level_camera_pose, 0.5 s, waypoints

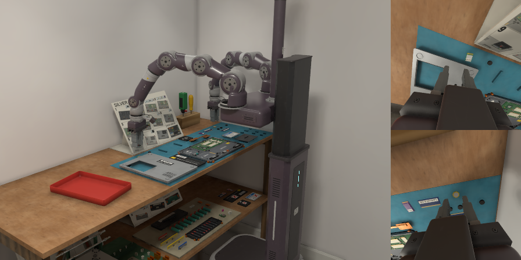R 122 731 2587, 1 100 -2, 62 1 78, 32. L -296 694 2002, -1 100 0, 48 0 88, 34. Base. Camera 785, 0 30 95, 100 0 0
R531683897501600498562501578032 L426673751499600500548500588034 B500500500

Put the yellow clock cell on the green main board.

R531693897501600499562500578032 L426673750
